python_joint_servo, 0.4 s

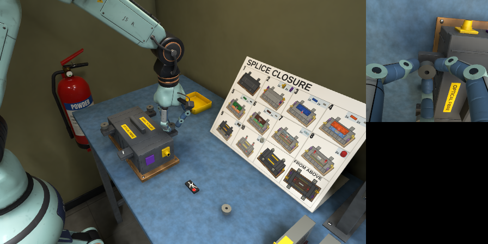R joints 10 17 106 2 49 -165, 439 -75 114, -1 0 -100, -90 43 1, 25, tips 0 -21 146, 17 11 146, -18 10 146. Torso joints 259. Base. Camera 121 -600 581, 46 66 -60, 81 -59 -2
arm.servo_j([0.167, 0.289, 1.857, 0.031, 0.855, -2.887])
arm.gripper.move(0.025)
arm.move_thumb(0.000, -0.021, 0.146)
arm.move_index(0.017, 0.011, 0.146)
arm.move_middle(-0.018, 0.010, 0.146)
torso.move(0.259)
base.move(0.000, 0.000, 0.000)

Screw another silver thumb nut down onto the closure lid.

arm.servo_j([0.167, 0.290, 1.859, 0.032, 0.850, -2.933])
arm.gripper.move(0.020)
arm.move_thumb(0.000, -0.018, 0.147)
arm.move_index(0.014, 0.008, 0.146)
arm.move_middle(-0.015, 0.008, 0.146)
